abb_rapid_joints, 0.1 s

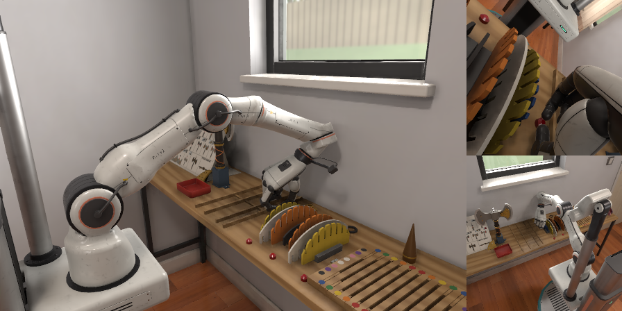R joints 4 54 60 -116 -127 49, 644 35 33, 7 25 -97, -97 26 0, 1, tips 24 49 155, 26 81 157, 9 62 96, -14 59 85, -31 58 77. Torso joints 369. Base. Camera -50 -785 555, 51 81 -29, 84 -55 -4
MoveAbsJ [3.5,53.6,59.7,-116.1,-126.6,49.1], vmax, fine, tool0;
g_MoveTo 1.2;
Set_thumb [24.5,49.3,154.7];
Set_index [25.6,81.3,156.7];
Set_middle [9.0,62.3,95.6];
Set_ring [-14.0,59.1,85.4];
Set_little [-30.6,57.8,77.2];
Set_torso [369.2];
Set_base [0.0,0.0,0.0];

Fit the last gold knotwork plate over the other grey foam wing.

MoveAbsJ [3.5,53.6,59.6,-116.0,-126.8,49.2], vmax, fine, tool0;
g_MoveTo 0.4;
Set_thumb [25.5,57.8,151.2];
Set_index [27.2,73.4,153.3];
Set_middle [9.0,62.9,94.1];
Set_ring [-14.0,58.8,84.2];
Set_little [-30.0,57.9,75.9];
Set_base [-0.1,0.0,0.0];
